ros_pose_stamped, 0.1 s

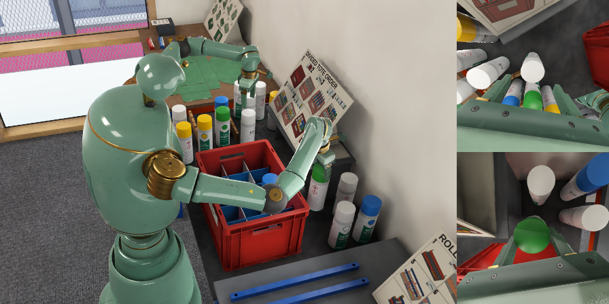R 641 -190 252, 23 5 -97, 18 -98 0, 63. L 553 303 265, 0 -1 -100, -68 -73 0, 85. Base. Camera -37 -1133 1264, 25 73 -64, 95 -32 1
right_pose: {position: {x: 0.6406, y: -0.1901, z: 0.2524}, orientation: {x: -0.989, y: -0.090, z: -0.115, w: 0.012}}
right_gripper: {position: 0.0628}
left_pose: {position: {x: 0.5525, y: 0.3033, z: 0.2650}, orientation: {x: 0.931, y: -0.366, z: 0.003, w: 0.003}}
left_gripper: {position: 0.0852}
base: {forward: 0.0000, left: 0.0000, turn_left: 0.000}

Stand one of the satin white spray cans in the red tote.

right_pose: {position: {x: 0.6420, y: -0.1896, z: 0.3096}, orientation: {x: -0.992, y: -0.020, z: -0.128, w: 0.010}}
right_gripper: {position: 0.0525}
left_pose: {position: {x: 0.5525, y: 0.3035, z: 0.2648}, orientation: {x: 0.931, y: -0.366, z: 0.003, w: 0.003}}
base: {forward: 0.0002, left: 0.0000, turn_left: 0.000}
